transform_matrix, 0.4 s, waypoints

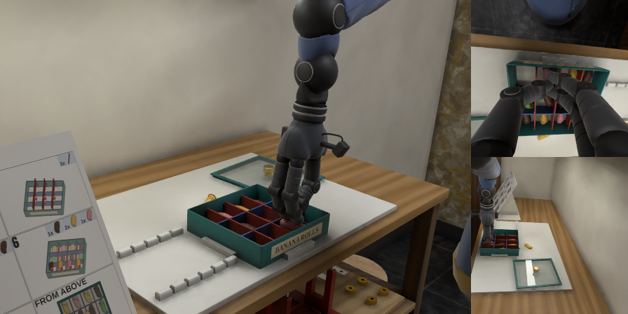R 551 -87 73, 0 10 -99, -3 99 10, 0, tips 0 -4 175, 15 3 178, -15 3 177. Base. Camera -30 718 533, 63 -69 -34, -72 -69 5
matrix: -1.000 -0.027 -0.003 0.551 -0.027 0.994 0.101 -0.087 0.000 0.101 -0.995 0.073; gripper: 0.000; thumb: 0.000 -0.004 0.175; index: 0.015 0.003 0.178; middle: -0.015 0.003 0.177
base: 0.000 0.000 0.000

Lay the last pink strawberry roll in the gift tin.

matrix: -1.000 -0.028 0.000 0.552 -0.028 0.994 0.103 -0.088 -0.003 0.103 -0.995 0.053; thumb: 0.000 0.006 0.170; index: 0.015 -0.006 0.173; middle: -0.015 -0.005 0.173
